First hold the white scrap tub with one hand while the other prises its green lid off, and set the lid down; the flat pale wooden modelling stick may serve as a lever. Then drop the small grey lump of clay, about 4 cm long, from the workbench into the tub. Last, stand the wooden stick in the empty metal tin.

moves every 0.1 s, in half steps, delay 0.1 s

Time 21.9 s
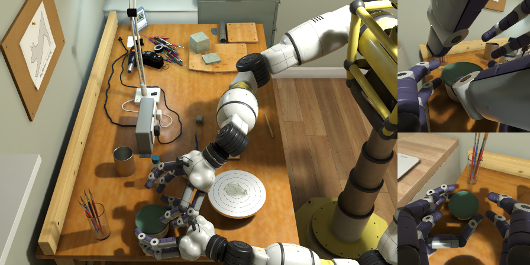C546 R461817473429564471461500592135t529420735i529580735m471580735r471420735e547779612 L453837468414513549550500587135t529580735i529420735m471420735r471580735e642842422

L502500498
hold
hold
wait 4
Lt500486500i500511500m500511500r500489500
Lt500485500
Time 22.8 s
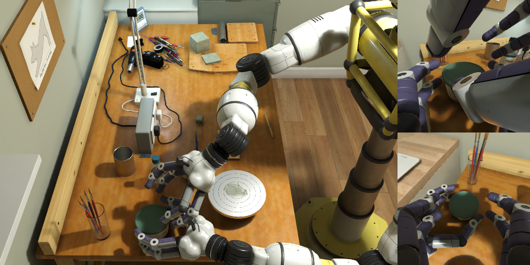C546 R461817473429564470461500592135t529420735i529580735m471580735r471420735e547779612 L453837467414514549549500587134t529580735i529420735m471420735r471580735e642842422

Li500511500m500511500r500489500
Lt500497500i500511500m500511500r500489500
Lt500491500i500512500m500512500r500488500
Lt500490500i500512500m500504500r500496500
Lt500501500i500501500m500501500r500499500
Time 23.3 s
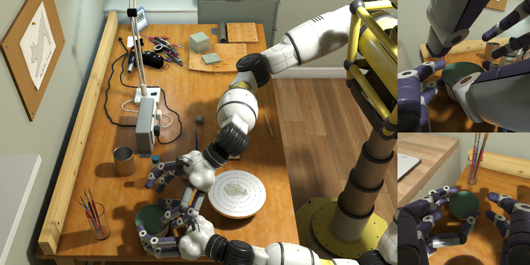C546 R461817473429564470461500592135t529420735i529580735m471580735r471420735e547779612 L453837468414514549549500587097t529561735i529439735m471434735r471566735e642842422

Lt500497498i500510498m500514498r500486498
Lt500484496i500527494m500533494r500467494
Lt500468492i500546487m500552487r500448487
Lt500471493i500540488m500555486r500444486
Lt500512504i500479506m500511501r500489501
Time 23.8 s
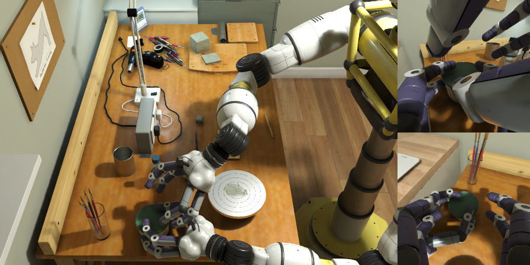C546 R461817473429564470461500592135t529420735i529580735m471580735r471420735e547779612 L453837467414514549549500587035t529536729i529476726m471437734r471564734e642842422

Lm500512501r500488501
Lm500514500r500486500
Li500488501m500517499r500483499
Lt500501500m500519499r500480498
Lm500521498r500478498
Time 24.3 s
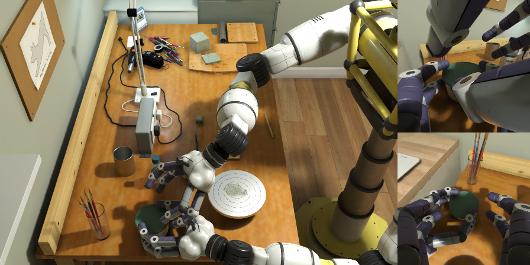C546 R461817473429564470461500592135t529420735i529580735m471580735r471420735e547779612 L453837468414514549549500587082t529554735i529447735m471435735r471565736e642842422

Lm500523498r500476497
Lm500525497r500474497
Lm500527497r500472496
Lm500529496r500470496
Lm500530495r500468495
Lm500532495r500466494
Lm500534494r500465494
Lm500536494r500463493
Lm500537493r500461492
Lm500539492r500460492
Lm500541492r500458491
Lm500542491r500457491
Lm500544490r500455490
Lm500545490r500453489
Lm500547489r500452488
Lm500548488r500450488
Lt500531500i500480501
Lt500522501
Lt500530498i500480500
